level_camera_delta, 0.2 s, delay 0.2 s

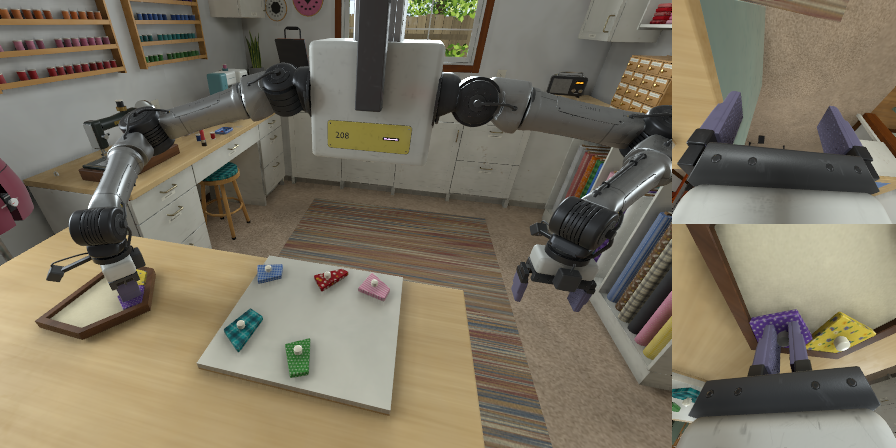R -464 518 529, 0 100 0, -66 0 76, 14. L 424 460 463, 0 100 0, 97 0 -25, 94. Base. Camera 1398, 0 54 84, 100 -1 0

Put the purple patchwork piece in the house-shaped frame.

R500501500500500500515 L500500500 B500500500
